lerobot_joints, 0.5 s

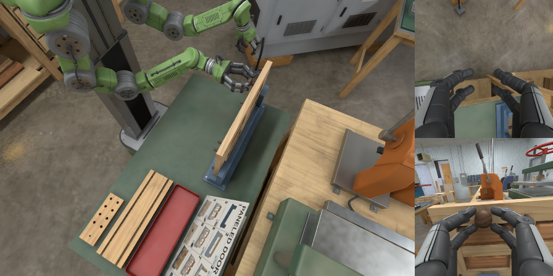R joints -46 -16 53 72 91 57 -37, 599 77 303, 100 0 0, 0 -100 -5, 24, tips 19 -20 146, 18 20 146, -18 20 147, -18 -20 146. L joints 20 -23 76 67 129 123 -68, 496 391 169, 26 25 -93, 97 -7 25, 35, tips 19 25 146, 18 -26 147, -18 -26 147, -18 25 147. Torso joints 692. Base. Camera 712 -497 972, -19 38 -91, 88 47 1
{"right_j1.pos": -45.9, "right_j2.pos": -16.4, "right_j3.pos": 52.8, "right_j4.pos": 71.7, "right_j5.pos": 91.4, "right_j6.pos": 57.0, "right_j7.pos": -36.7, "right_grip.pos": 19, "right_thumb_x.pos": 18.7, "right_thumb_y.pos": -20.1, "right_thumb_z.pos": 146.5, "right_index_x.pos": 18.4, "right_index_y.pos": 20.2, "right_index_z.pos": 146.4, "right_middle_x.pos": -18.4, "right_middle_y.pos": 20.0, "right_middle_z.pos": 146.7, "right_ring_x.pos": -18.4, "right_ring_y.pos": -20.2, "right_ring_z.pos": 146.4, "left_j1.pos": 20.3, "left_j2.pos": -23.2, "left_j3.pos": 75.5, "left_j4.pos": 66.5, "left_j5.pos": 128.7, "left_j6.pos": 123.3, "left_j7.pos": -68.0, "left_grip.pos": 28, "left_thumb_x.pos": 18.7, "left_thumb_y.pos": 25.3, "left_thumb_z.pos": 146.4, "left_index_x.pos": 18.4, "left_index_y.pos": -25.6, "left_index_z.pos": 146.7, "left_middle_x.pos": -18.4, "left_middle_y.pos": -26.0, "left_middle_z.pos": 147.0, "left_ring_x.pos": -18.4, "left_ring_y.pos": 25.4, "left_ring_z.pos": 146.9, "t1.pos": 691.9, "forward.pos": 0.0, "left.pos": 0.0, "turn_left.pos": 0.0}

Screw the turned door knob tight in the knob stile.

{"right_j1.pos": -46.0, "right_j2.pos": -22.2, "right_j3.pos": 65.7, "right_j4.pos": 60.5, "right_j5.pos": 88.3, "right_j6.pos": 56.0, "right_j7.pos": -93.1, "right_grip.pos": 19, "right_thumb_x.pos": 18.3, "right_thumb_y.pos": -20.3, "right_thumb_z.pos": 146.4, "right_index_x.pos": 18.4, "right_index_y.pos": 20.4, "right_index_z.pos": 146.3, "right_middle_x.pos": -18.4, "right_middle_y.pos": 20.7, "right_middle_z.pos": 146.4, "right_ring_x.pos": -18.4, "right_ring_y.pos": -20.8, "right_ring_z.pos": 146.1, "left_j1.pos": 20.3, "left_j2.pos": -23.2, "left_j3.pos": 75.5, "left_j4.pos": 66.5, "left_j5.pos": 128.7, "left_j6.pos": 123.3, "left_j7.pos": -68.0, "left_grip.pos": 27, "left_thumb_x.pos": 18.7, "left_thumb_y.pos": 25.4, "left_thumb_z.pos": 146.4, "left_index_x.pos": 18.4, "left_index_y.pos": -25.5, "left_index_z.pos": 146.8, "left_middle_x.pos": -18.4, "left_middle_y.pos": -25.9, "left_middle_z.pos": 147.0, "left_ring_x.pos": -18.4, "left_ring_y.pos": 24.8, "left_ring_z.pos": 146.9, "t1.pos": 691.9, "forward.pos": 0.1, "left.pos": 0.0, "turn_left.pos": 0.0}
